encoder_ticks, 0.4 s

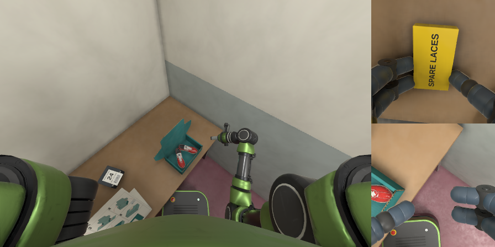R joints 14 -10 120 44 -96 76, 470 -227 254, 42 -2 -91, 1 -100 2, 35, tips 0 -27 129, 12 25 131, -12 25 131. L joints 94 29 31 -28 -90 -31, -8 672 18, -7 5 -100, -60 -80 0, 35, tips 0 25 145, 12 -27 146, -12 -26 147. Torso joints 810. Base. Head 0 57. Camera 101 2 1002, 54 0 -84, 0 -100 0
2209,1931,3418,2547,960,2918,35,0,-27,129,12,25,131,-12,25,131,3113,2384,2397,1733,1022,1694,35,0,25,145,12,-27,146,-12,-26,147,810,0,0,2048,2048,2697

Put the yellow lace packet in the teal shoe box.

2211,1931,3418,2548,959,2917,36,0,-27,129,12,25,131,-12,25,131,3113,2329,2542,1729,939,1651,20,0,13,142,12,-18,144,-12,-15,143,809,0,0,2048,2047,2697
